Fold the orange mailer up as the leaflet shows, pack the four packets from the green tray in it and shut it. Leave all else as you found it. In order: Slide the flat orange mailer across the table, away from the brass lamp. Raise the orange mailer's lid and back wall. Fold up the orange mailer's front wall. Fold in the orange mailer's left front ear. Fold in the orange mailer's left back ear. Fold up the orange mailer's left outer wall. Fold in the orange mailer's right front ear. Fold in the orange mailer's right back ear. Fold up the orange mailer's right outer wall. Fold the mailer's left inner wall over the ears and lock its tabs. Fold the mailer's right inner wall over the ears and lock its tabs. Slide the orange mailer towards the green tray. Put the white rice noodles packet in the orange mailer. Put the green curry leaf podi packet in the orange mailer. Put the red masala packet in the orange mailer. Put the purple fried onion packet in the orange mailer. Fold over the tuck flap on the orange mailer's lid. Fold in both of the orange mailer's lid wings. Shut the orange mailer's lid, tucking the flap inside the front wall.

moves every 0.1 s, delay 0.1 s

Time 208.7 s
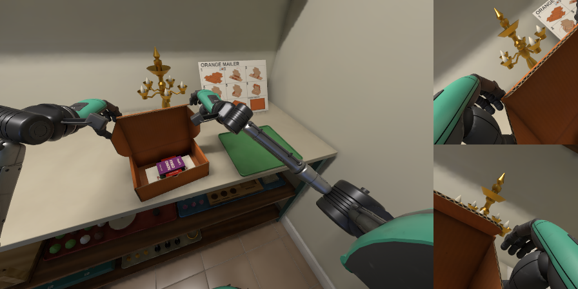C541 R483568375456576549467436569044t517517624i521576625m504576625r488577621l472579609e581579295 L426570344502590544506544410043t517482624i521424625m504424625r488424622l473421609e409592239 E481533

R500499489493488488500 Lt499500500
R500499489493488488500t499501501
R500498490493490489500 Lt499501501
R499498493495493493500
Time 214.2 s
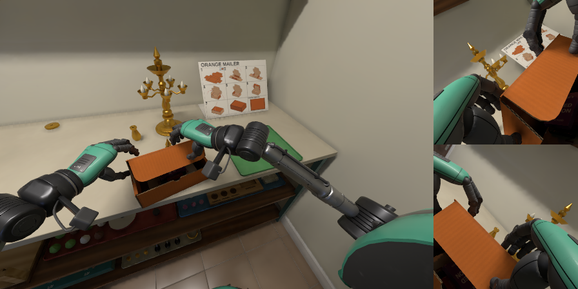C541 R477576332457585530429448548044t515517625i521577625m504576626r488576621l472578609e588585284 L441585323517579559478562424044t515483625i521424625m504424625r488424622l473421609e401594203 E481533

R500500503497497496500t499492500i500507501m500508500r500508500l501505500
R500499505494496492500t499490499i499508500
R499500507492497488500t499492499i500505499l500504500
R497502507491499485500t499495499i500501499
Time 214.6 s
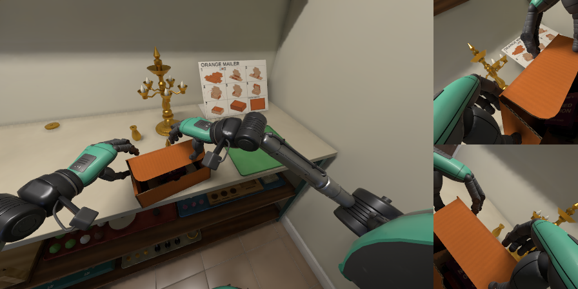C541 R477576334468593519421463549061t515508624i521585625m504584626r488584621l473585609e585582290 L441585323517579559478562424044t515483625i521424625m504424625r488424622l473421609e401594203 E481533

R497502505491500484500
R498502503492500486500i500499500
Rt499501500
R500502500499500498500t500504501m500499500r500497500l500497500
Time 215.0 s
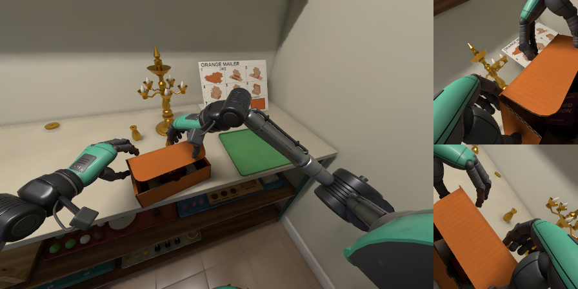C541 R477577334483598510417480551064t515505624i521585625m504584626r488584621l473586609e577578298 L441585323517579559478562424044t515483625i521424625m504424625r488424622l473421609e402594203 E481533

R501502500500500499500t500510500i500496500m500498499r500494500l500495500
Rt500511500i500495500
hold
R499501501t500507500i500494500m500498500r500498500l500498500
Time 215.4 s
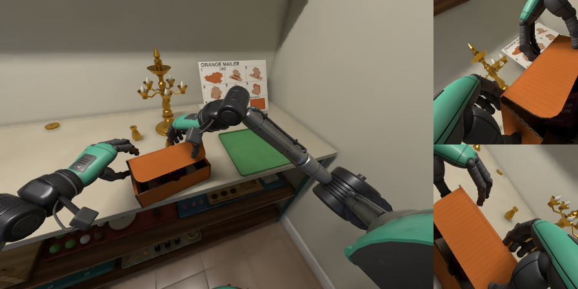C541 R477577334484598510416481551057t516512624i521585625m504582625r488579621l473581609e576577299 L441585323517579559478562424044t515483625i521424625m504424625r488424622l473421609e402594203 E481533

Ri500494500r500498500
Rl500498500
R500502500501500502500t499506499i500494500m500499500
R500504500503500505500i500493500m500498500r500498500l500498500
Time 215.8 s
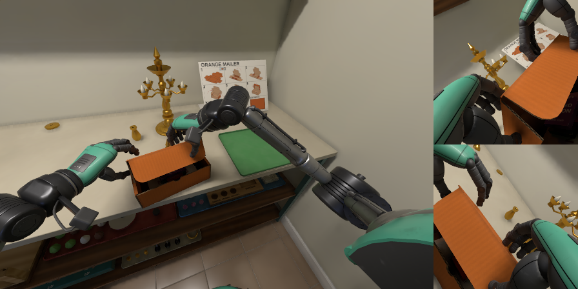C541 R477577334483598511417480551054t516513624i521583625m504580625r488577621l473579609e577578298 L441585323517579559478562424044t515483625i521424625m504424625r488424622l473421609e402594203 E481533

R500506499505500508500t500506499
R500506499506500510500t500506500i500493500m500498500l500498500
R500505500505500510500t501507500m500498500r500498500
R499504501505500508500l499498500
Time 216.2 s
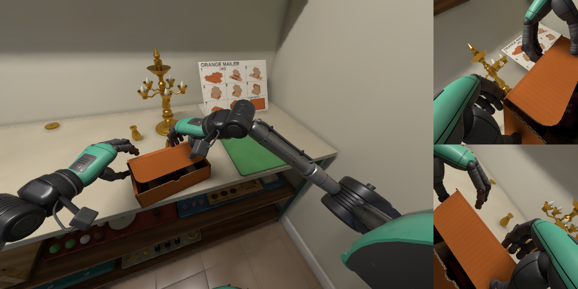C541 R477579334471594518420466549048t515515624i521579625m504578625r488575621l473577609e582581292 L440585323517579559478562425044t515483625i521424625m504424625r488424622l473421609e401594203 E481533

R498503501504500505500t501507500i499495500m500498500r500498500l499498500
R499502500502500503500m500498500r500498500l500498500
Rt501506499i500495499m500498500l500498500
Rt501507499i500494499m500498500r500498500l500498500
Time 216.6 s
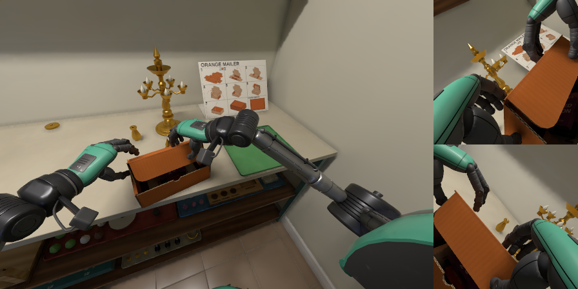C541 R476579335467592521422461548044t515517624i521578625m504575625r488572621l473575609e584582290 L440585323517579559478562425044t515483625i521424625m504424625r488424622l473421609e401594203 E481533

Rl500498500
R500503499501499502500 L500499497498500500500
R501506497504499507500i500495500 L501499491495500501500
R502510495506499510500m500499500 L502499487492501503500
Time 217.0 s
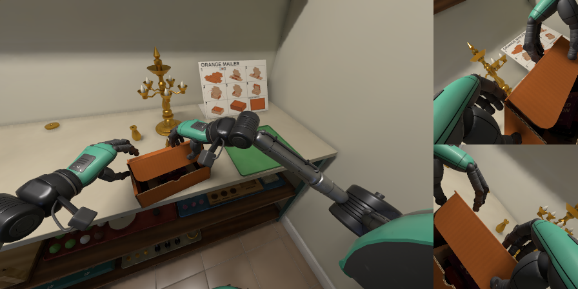C541 R476580334463590523423456547042t515518624i521577625m504574625r488571621l473573609e586583287 L441585321517581557477559422044t515483625i521424625m504424625r488424622l473421609e401594202 E481533

R503513494507499511500t501505500r500499500 L503499487489503503500
R503514494507500511500t501502500i500497500m500500501 L504499488489505503500
R502514495506500510500t501501500 L504501489489506504500
R502513495504500507500t501500500i500498500m500501500 L505502490489505504500
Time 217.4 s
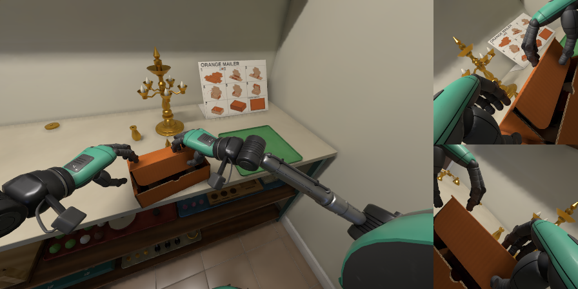C541 R477586332449580531431440541042t516518624i521577625m504574626r488570621l473573609e593587277 L442586315515590540468543415044t515483625i521424625m504424625r488424622l473421609e395589206 E481533

R502511495501500502500 L505502491489503504500
R502508495498500497500t499500500 L506504491489501504500
R502505496496499493500i500498500 L506508492490500503500
R503503496495498491500 L505511493491500503500
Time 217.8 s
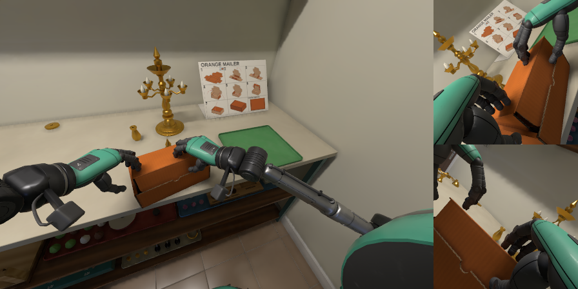C541 R478589330452583529429444543044t516517624i521577626m504575625r488570621l473573609e594587275 L445588311511596527465529411044t515483625i521424625m504424625r488424622l473421609e393587211 E481533

R503502496495498491500 L504513494490500504500
R503502495494499490500i500500499m500501500r500507500l500506500 L505514495489501504500
R503502496494499489500 L504515497490501504500i500503500
R502502497494499488500i500501500 L503514498493500503500
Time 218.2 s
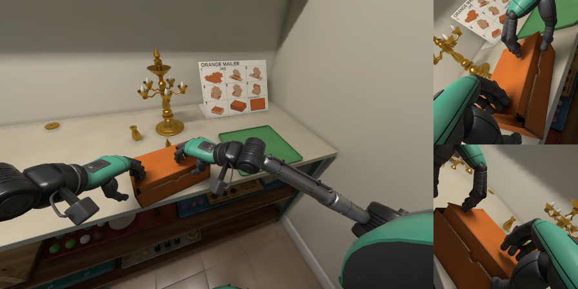C541 R480591328465591521421459545043t515518624i521576625m504575625r488575621l473577609e592584281 L446594308505599513464514408045t515483625i521422626m504424625r488424622l473421609e394587216 E481533

R502503497493499488500 L501511499i500504500
R501503496493499489500 L500507499499500500500
R500504497494499490500
R500505498495500490500
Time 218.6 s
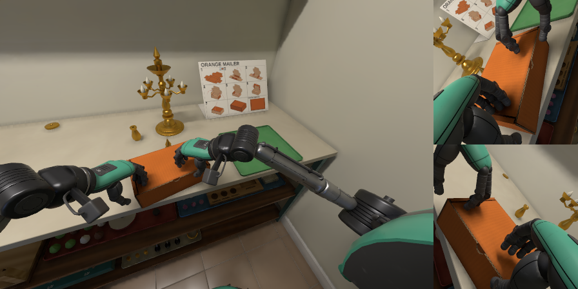C541 R481593327480597511415478547043t515518624i521576625m504576625r488577621l473579609e587582288 L446597308504599510464511407044t515483625i521425626m504423625r488424622l473421609e394587216 E481533

R500505499495500490500 Lm500501500
R500506499496500493500
R500506499498500497500 Li500500499
R500505499 Lm500501500
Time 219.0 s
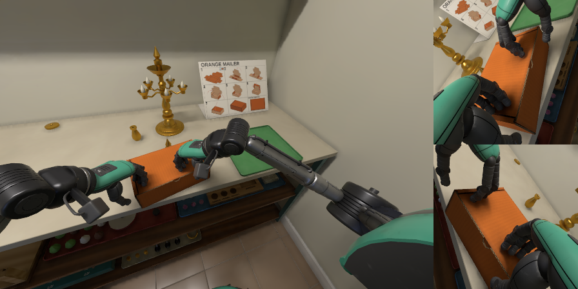C541 R482595326490599505413489548043t515518624i521576625m504576625r488577621l473579609e583582291 L446597308504599510464511407043t515483625i521425625m504423625r488424622l473421609e394587216 E481533

R500503500 Li500499500
Rm500501501
hold
hold
R508487504500494500500t500495500i500505500m500507501r500505500l500505500 L497482493500493500500t500505500i500495500m500495500r500495500l500495500
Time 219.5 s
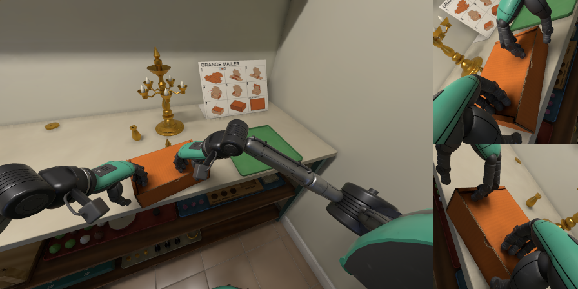C541 R481596326490599505413489548043t515518624i521576625m504575625r488577621l473579609e583582291 L446597308504599510464511407044t515483625i521424625m504424625r488424622l473421609e394587216 E481533

R516474508501489501500t500489500i500511500m500514500r500510500l500511500 L492464486499488500500t500510500i500489500m500489500r500489500l500490500
R521467511501488503500t500486500i500514500m500515500r500513500l500511499 L485458482499491501500t500514500i500486500m500486500r500486500l500489500
R525470513501490503500t500489500m500509499 L478460480498498501500
R529474517501494503500m500503500l500503499 L472461479498504501500l500497499
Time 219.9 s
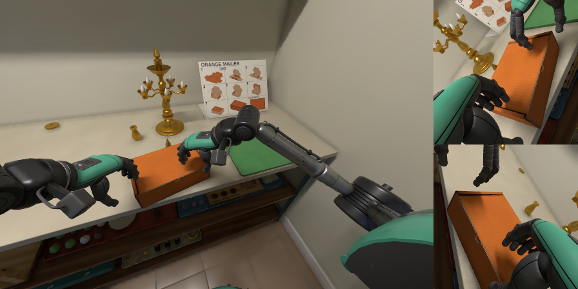C541 R488585329487599505407486535067t515507624i521588626m504590626r488588621l473590609e590575292 L441583302502600510475510404066t515493625i521412625m504412625r488412622l472410609e390582217 E481533

R533478520500498503500i500501500 L470465480497508501500l500498499
R535480521500500503500 L480478487498506500500
R536481522501500502500
R536481522501500502500
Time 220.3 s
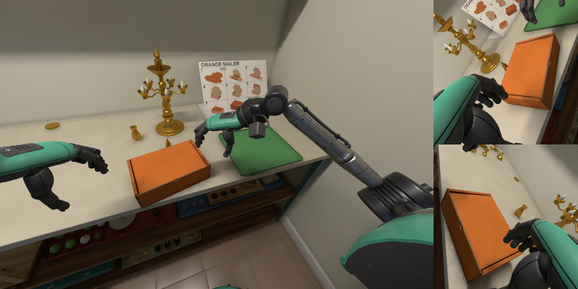C541 R503576338483598506407482532073t515503624i521591625m504591625r488591621l472592608e599568289 L432571295503600507468508406073t515497625i521410625m504409625r488409622l473411609e386577214 E481533

R533483520500500502500 L500499500
R520489513
R507496504500500500500
R500500500
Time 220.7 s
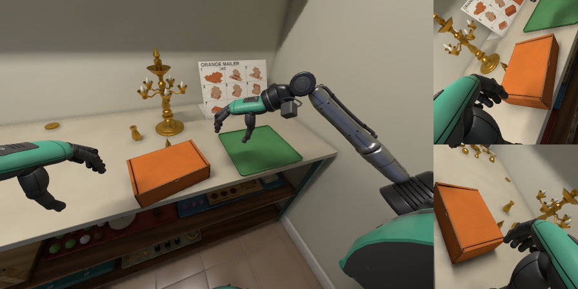C541 R514570344480598507407479531073t515503624i521591625m504591625r488591621l472592608e602565287 L432571295503600507468507406073t515497625i521410625m504409625r488409622l473411609e385577214 E481533

hold
R500500500
hold
hold
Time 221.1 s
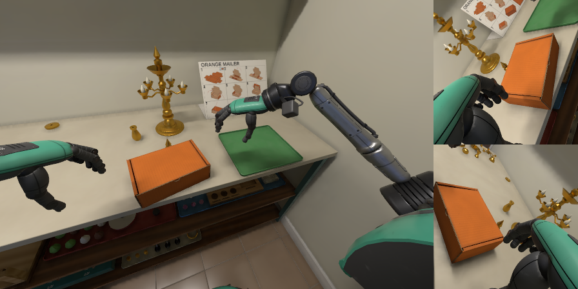C541 R514570344480598507407479531073t515503624i521591625m504591625r488591621l472592608e603565287 L432571295503600507468507406073t515497625i521410625m504409625r488409622l473411609e386577214 E481533

L500500500
hold
hold
hold
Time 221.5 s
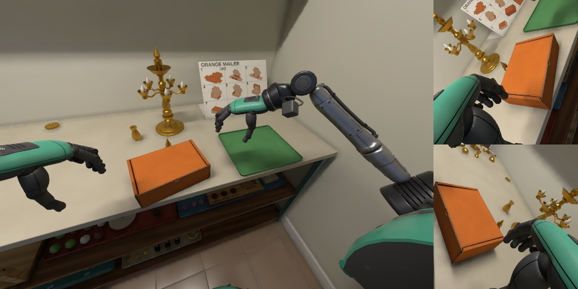C541 R514570344480598507407479531073t515503624i521591625m504591625r488591621l472592608e603565287 L432571295503600507468507406073t515497625i521410625m504409625r488409622l473411609e386577214 E481533

hold
hold
hold
hold
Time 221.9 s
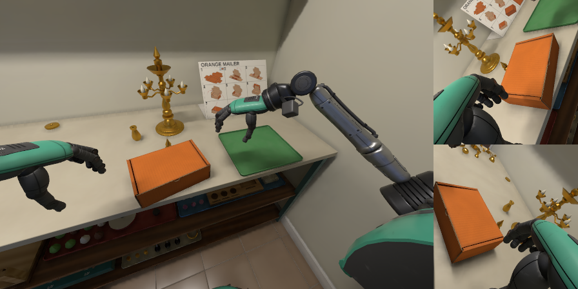C541 R514570344480598507407479531073t515503624i521591625m504591625r488591621l472592608e603565287 L432571295503600507468507406073t515497625i521410625m504409625r488409622l473411609e386577214 E481533

done
